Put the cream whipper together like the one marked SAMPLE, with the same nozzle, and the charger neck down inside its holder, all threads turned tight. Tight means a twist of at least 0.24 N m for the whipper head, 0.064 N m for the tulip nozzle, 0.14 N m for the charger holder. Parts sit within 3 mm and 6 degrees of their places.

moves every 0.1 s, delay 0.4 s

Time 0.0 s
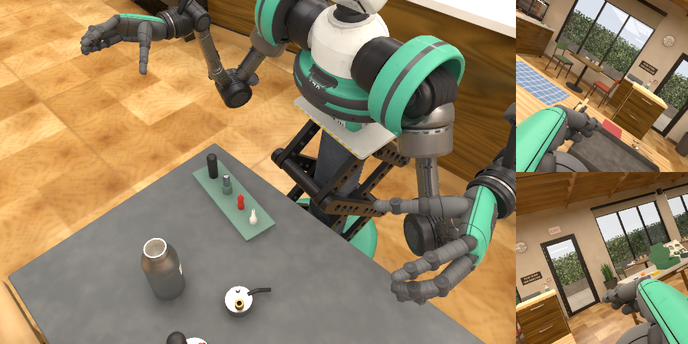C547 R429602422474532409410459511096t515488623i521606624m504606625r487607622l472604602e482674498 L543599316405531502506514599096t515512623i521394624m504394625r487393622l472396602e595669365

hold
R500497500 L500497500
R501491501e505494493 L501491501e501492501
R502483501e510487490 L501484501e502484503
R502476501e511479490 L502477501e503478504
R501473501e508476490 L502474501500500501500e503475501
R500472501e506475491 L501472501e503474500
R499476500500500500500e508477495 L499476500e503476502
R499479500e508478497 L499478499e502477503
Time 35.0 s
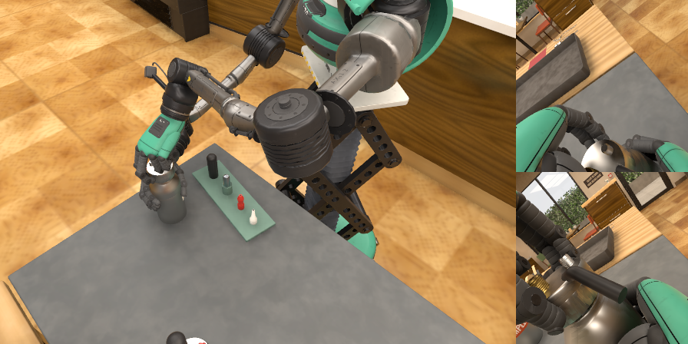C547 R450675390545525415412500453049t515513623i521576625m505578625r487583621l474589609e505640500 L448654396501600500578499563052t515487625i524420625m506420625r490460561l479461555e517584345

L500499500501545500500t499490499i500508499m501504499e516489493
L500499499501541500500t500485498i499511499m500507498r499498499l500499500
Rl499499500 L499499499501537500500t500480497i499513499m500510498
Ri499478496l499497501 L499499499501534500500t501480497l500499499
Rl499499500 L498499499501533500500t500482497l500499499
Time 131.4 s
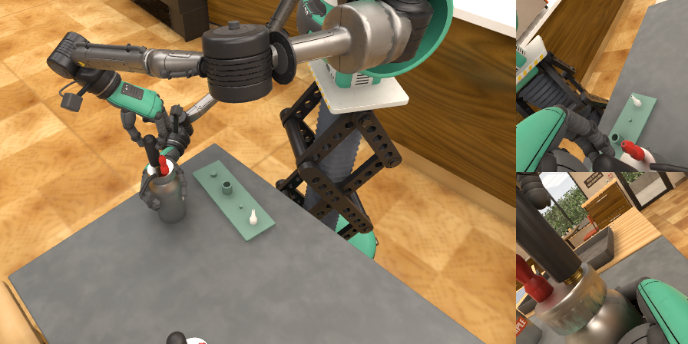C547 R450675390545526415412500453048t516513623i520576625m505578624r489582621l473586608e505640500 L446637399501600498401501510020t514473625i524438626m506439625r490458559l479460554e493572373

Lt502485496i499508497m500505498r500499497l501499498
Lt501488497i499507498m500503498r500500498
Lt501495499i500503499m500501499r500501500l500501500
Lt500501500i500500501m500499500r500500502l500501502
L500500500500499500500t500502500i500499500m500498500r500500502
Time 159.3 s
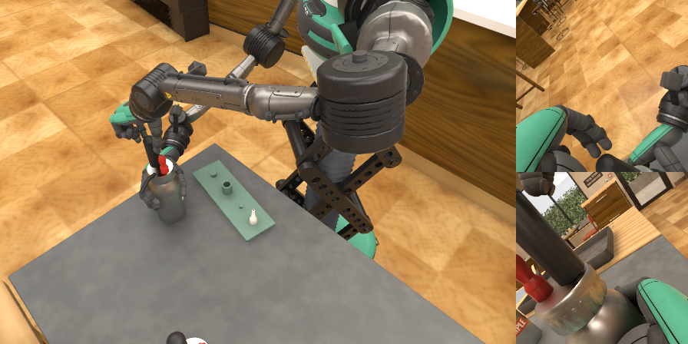C547 R450675391545526415412500453048t516514623i521576625m505577625r488582621l474587608e505639500 L445636399501600500582499443039t515480624i524426626m506426625r490460566l479461560e531564339

L499500501500448500500e468497516
Rt503540490r499493500l499498501 L499500502500447500500
L500500501500446500500e458496529
L501501501500445499500
Rr500492499l500499500 L500501501499445498500e460501534
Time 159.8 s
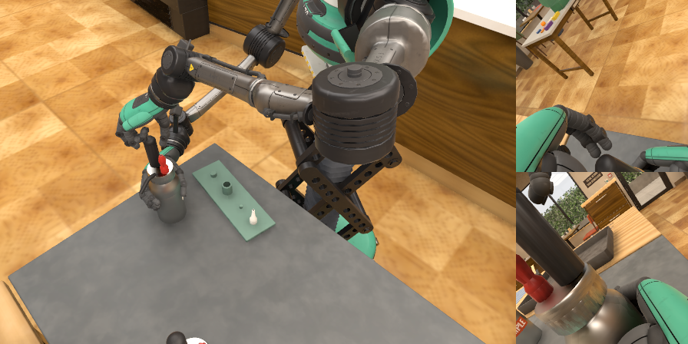C547 R450675391545526415412500453048t516514623i521576625m505577625r488582621l474587608e505639500 L445636399500600501599500517039t515480624i524426626m506426625r490460566l479461560e524568341

L501502501500446498500
L501502501500448498500e471503533
L501503501500452498500e475493532
L500502501500462499500e483486528
L500502501500474499500e489489520
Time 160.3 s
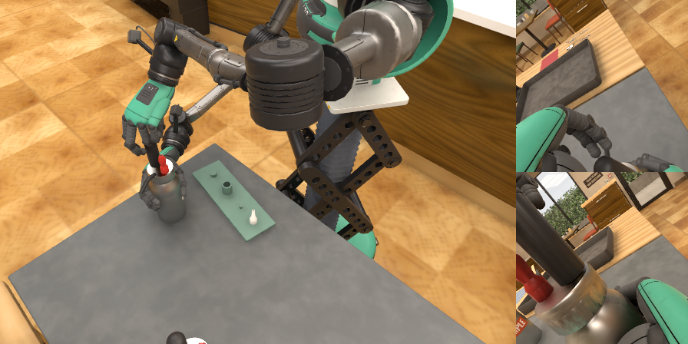C547 R450675391545526415412500453048t516514623i521576625m505577625r488582621l473587608e505640501 L445636399499600501541500591039t515480624i524426626m506426625r490460566l479461560e504568357

L500500500500486499500
hold
hold
L500499500500500500500
hold
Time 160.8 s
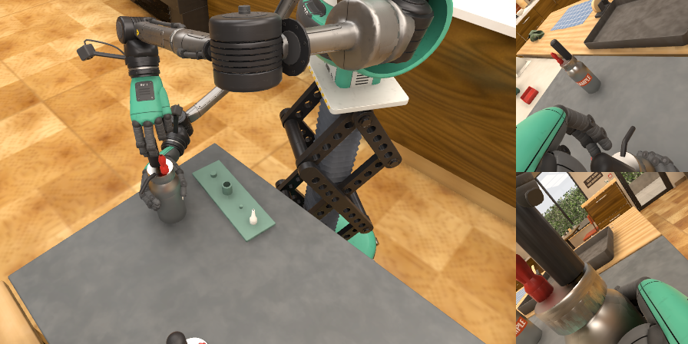C547 R450675391545526415412500453048t516514623i521576625m505577625r488582621l474587608e505640500 L445637399500600500475500597039t515480624i524426626m506426625r490460566l479461560e497564368

L500500500t500499500i500503499m500501500
Lt500493500i500509499m500507500
Lt500488500i500512500m500512500
Lt501498500i499501500m500501500
L500500500500501500500t502486496i499506498m500506497r500499498l500499498
Lt503474490i498512495m499511494r500500497l500500497
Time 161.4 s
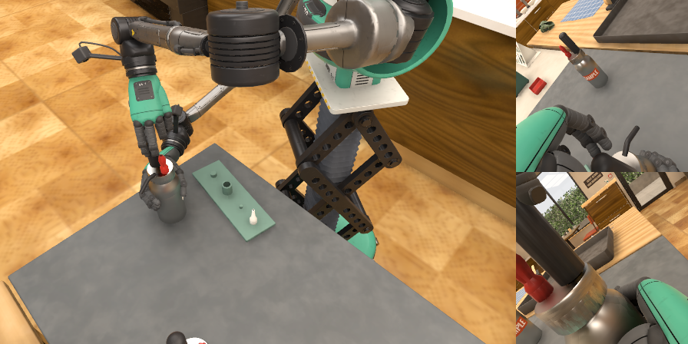C547 R450675391545526415412500453048t516514623i521576625m505577625r488582621l474587608e505640501 L445637399500600500473500596037t515480624i524428625m506427625r490460566l479461560e496564368

L500500500500501500500t503469487i498516495m499515494r500500497l501500497
L500500500500501500500t503475490i498514496m499512496r500500497l501500497
L500500499500501500500t503474489i497514495m500512495r500500497
L500500499500507500500t503473489i497515495m500513495r500500497l500500498
L500500499500515500500t503472488r500500497l500500498
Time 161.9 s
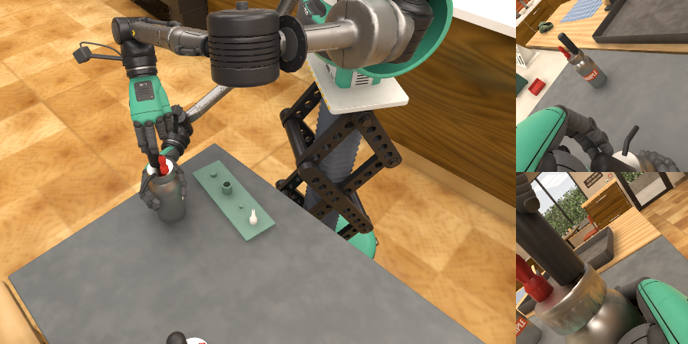C547 R450675391545526415412500453048t516514623i521576625m505577625r488582621l474587608e505640501 L445638399500600500474500596019t515469623i524435625m506435624r490460564l479461558e496564368

L500500499500527500500t503471487i498516494l500500498e509490489
L500499499500539500500t503470487m500513494r500499497l500499498
L500499500500547500500t504467484i498518493m499515493l500499498
L500499499500551500500t504463481i497520492m499517492e526491472
L500499499500552501500r500499499l500499499
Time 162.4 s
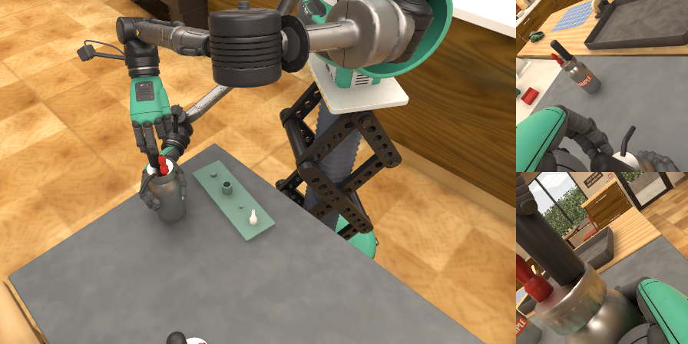C547 R450675391545526415412500453048t516514623i521576625m505577625r488582621l474587608e505639500 L445638399500600500489500599018t516469623i523435625m506436624r490460560l479461554e499563366

L500499499500553501500m500517492l500499499e536495468
L499499499500553501500r499499499
L499499499500553501500
Rt501539491l501499500 L500499499500551501500e538516473
L499499499500548500500r500498499l500499500
